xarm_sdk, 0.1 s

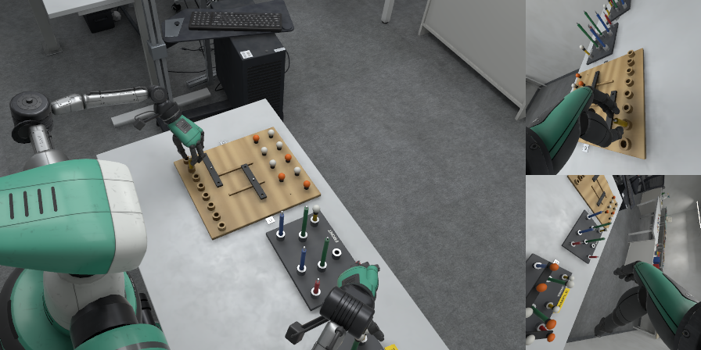R 540 -309 329, 46 -27 -84, 31 94 -13, 96, tips 15 -12 123, 21 106 124, 4 106 125, -13 107 122, -28 104 102. L 433 418 61, 0 0 -100, -50 87 0, 23, tips 15 -28 124, 23 -66 125, 7 -66 125, -10 -40 66, -22 -39 59. Base. Camera 180 -571 1211, 29 56 -78, 89 -45 1
right.set_servo_cartesian([540.2, -309.0, 328.6, -170.9, 31.3, 166.4])
right.set_gripper_position(850)
right.move_thumb(15.0, -12.0, 123.1)
right.move_index(21.1, 105.6, 124.2)
right.move_middle(4.0, 106.3, 125.3)
right.move_ring(-12.5, 106.7, 121.6)
right.move_little(-28.1, 104.4, 102.2)
left.set_servo_cartesian([433.2, 418.4, 61.0, -179.9, -0.1, -150.1])
left.set_gripper_position(206)
left.move_thumb(15.1, -27.5, 124.2)
left.move_index(23.4, -65.6, 125.4)
left.move_middle(6.7, -66.0, 125.1)
left.move_ring(-9.7, -40.5, 65.9)
left.move_little(-21.5, -38.9, 59.5)
base.move(0.0, 0.0, 0.0)

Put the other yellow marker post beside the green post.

right.set_servo_cartesian([540.3, -309.3, 328.8, -170.9, 31.3, 166.4])
left.set_servo_cartesian([433.4, 418.6, 47.6, -180.4, 0.1, -150.1])
left.set_gripper_position(141)
left.move_thumb(15.0, -30.4, 124.2)
left.move_index(23.4, -60.6, 125.4)
left.move_middle(6.7, -60.9, 125.1)
left.move_ring(-9.8, -40.1, 65.4)
left.move_little(-21.3, -38.8, 59.5)
